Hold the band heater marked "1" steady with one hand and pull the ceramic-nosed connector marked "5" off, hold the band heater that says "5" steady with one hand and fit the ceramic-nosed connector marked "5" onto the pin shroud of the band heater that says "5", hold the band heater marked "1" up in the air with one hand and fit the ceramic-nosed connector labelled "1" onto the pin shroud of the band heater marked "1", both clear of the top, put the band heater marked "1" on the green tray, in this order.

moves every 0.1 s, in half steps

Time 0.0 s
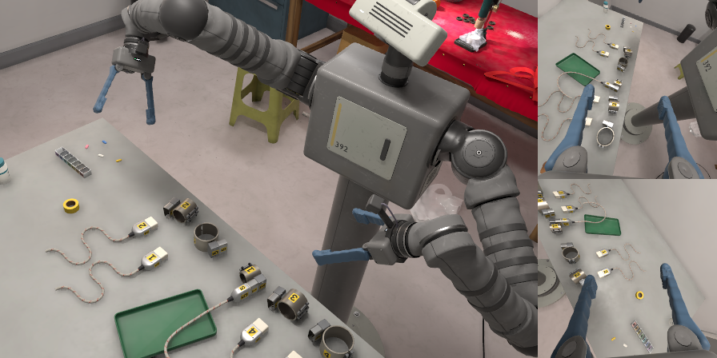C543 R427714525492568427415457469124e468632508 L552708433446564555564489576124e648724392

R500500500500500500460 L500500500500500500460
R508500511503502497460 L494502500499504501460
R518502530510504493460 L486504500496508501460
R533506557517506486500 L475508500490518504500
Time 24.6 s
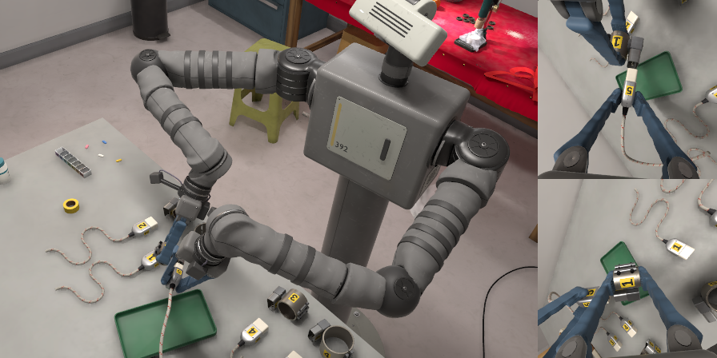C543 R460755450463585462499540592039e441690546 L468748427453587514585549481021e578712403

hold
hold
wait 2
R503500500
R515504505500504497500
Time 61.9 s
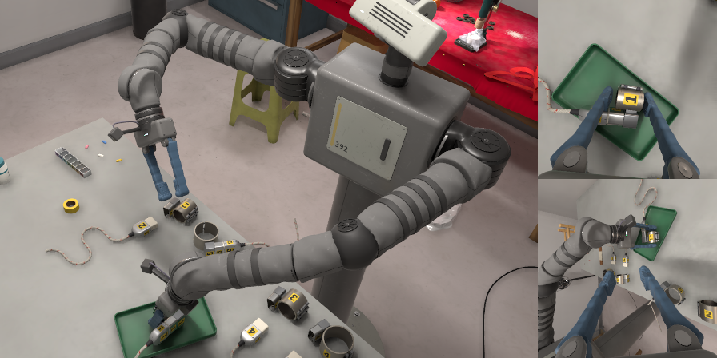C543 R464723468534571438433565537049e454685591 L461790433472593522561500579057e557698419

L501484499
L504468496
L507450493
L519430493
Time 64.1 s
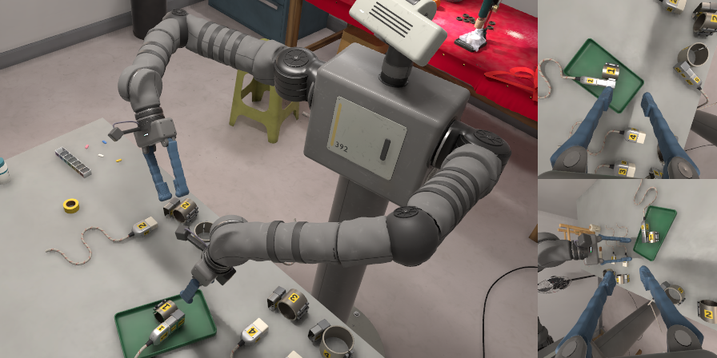C543 R465723468534571438433565537049e454685591 L480763435472593522561500579057e574670402

done
